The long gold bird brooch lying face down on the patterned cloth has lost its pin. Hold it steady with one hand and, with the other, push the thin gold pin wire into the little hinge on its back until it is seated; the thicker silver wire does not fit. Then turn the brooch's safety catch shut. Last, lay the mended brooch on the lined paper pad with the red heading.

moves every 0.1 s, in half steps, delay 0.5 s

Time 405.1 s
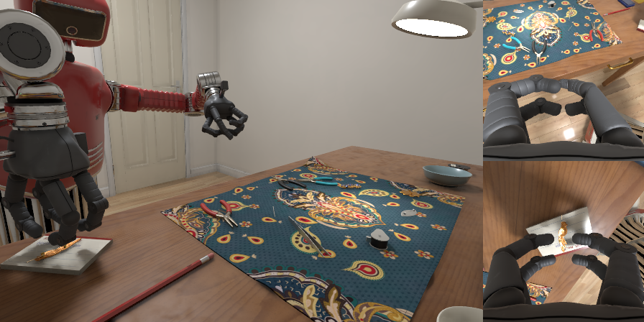C514 R439548334501600501408500540024t519480631i518520630m482520630r482480630e369509294 L492529439532562428409500459000t500500647i518489608m482489608r482511608e448513556

Re496482501 Le499498501
hold
Re494482503
hold
Re496484501
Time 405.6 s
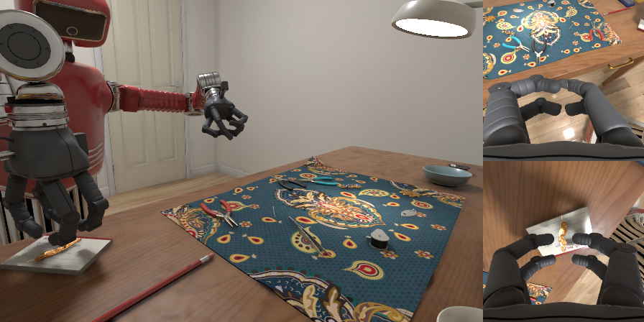C514 R439548334501600501408500540024t519480631i518520630m482520630r482480630e368505293 L493529439532562428409500459000t500500647i518489608m482489608r482511608e448513556

Re496482501
hold
Re496484501
Re493478501
hold
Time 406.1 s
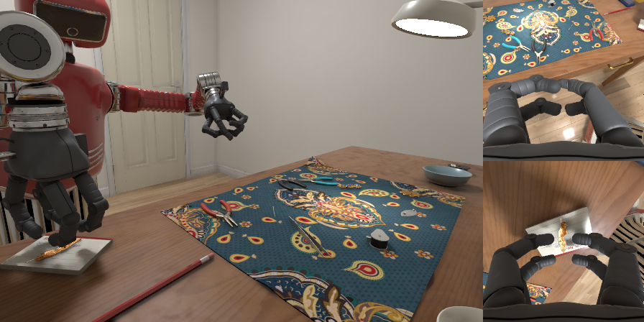C514 R439548334501600501408500540024t519480631i518520630m482520630r482480630e367501294 L493529439532562428409500459000t500500647i518489608m482489608r482511608e448513556

Re496484501
hold
hold
hold
hold
